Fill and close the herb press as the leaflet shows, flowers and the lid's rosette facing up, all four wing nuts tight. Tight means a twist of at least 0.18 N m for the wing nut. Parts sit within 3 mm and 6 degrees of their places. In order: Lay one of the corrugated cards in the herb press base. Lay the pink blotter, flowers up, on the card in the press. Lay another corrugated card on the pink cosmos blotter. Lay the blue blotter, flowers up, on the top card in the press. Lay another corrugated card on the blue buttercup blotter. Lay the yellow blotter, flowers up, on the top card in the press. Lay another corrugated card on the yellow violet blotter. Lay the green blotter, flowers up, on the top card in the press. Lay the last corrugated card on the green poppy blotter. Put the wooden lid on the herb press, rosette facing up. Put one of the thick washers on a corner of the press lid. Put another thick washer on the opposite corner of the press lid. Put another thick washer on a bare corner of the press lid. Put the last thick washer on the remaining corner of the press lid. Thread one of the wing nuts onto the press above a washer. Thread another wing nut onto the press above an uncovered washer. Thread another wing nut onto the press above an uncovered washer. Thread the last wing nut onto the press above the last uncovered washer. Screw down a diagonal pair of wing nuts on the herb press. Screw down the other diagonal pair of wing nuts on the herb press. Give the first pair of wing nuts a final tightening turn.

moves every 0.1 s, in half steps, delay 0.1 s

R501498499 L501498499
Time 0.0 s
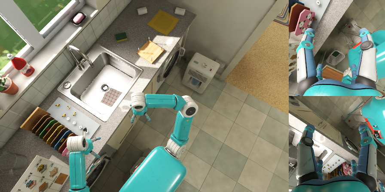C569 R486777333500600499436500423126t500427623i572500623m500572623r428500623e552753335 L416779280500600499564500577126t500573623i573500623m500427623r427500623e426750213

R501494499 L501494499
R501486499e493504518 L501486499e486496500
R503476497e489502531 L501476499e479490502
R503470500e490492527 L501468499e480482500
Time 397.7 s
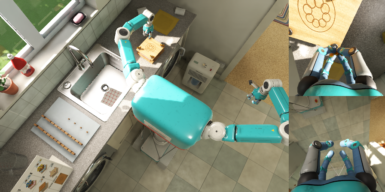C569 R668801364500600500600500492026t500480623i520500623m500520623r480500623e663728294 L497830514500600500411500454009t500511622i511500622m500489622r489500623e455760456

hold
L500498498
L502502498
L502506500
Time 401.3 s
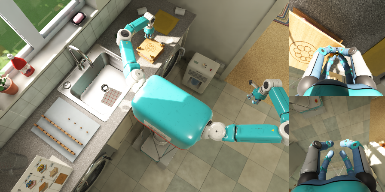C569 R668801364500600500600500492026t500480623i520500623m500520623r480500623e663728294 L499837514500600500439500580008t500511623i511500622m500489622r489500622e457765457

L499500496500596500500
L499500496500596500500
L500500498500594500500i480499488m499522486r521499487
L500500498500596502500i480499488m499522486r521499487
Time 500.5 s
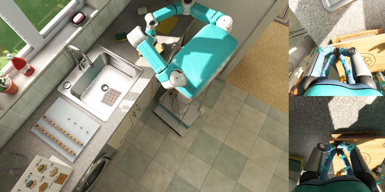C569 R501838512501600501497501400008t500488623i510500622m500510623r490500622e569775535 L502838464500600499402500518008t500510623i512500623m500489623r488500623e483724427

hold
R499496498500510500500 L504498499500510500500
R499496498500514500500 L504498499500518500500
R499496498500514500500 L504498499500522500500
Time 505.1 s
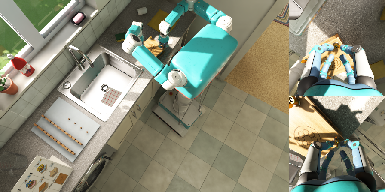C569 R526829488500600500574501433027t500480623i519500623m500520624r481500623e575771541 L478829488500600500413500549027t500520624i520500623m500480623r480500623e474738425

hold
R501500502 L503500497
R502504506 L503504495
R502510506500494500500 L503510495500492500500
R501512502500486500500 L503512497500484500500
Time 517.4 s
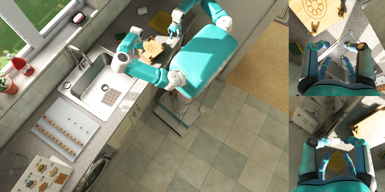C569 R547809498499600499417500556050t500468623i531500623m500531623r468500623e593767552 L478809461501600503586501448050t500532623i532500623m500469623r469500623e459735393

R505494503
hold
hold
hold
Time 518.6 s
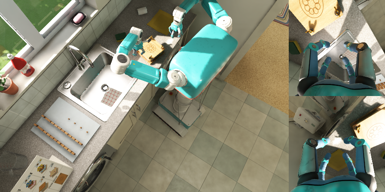C569 R549808498500600499417500556050t500468623i531500623m500531623r468500623e595766553 L478808459501600502586500448050t500532623i532500623m500469623r469500623e459734390

done
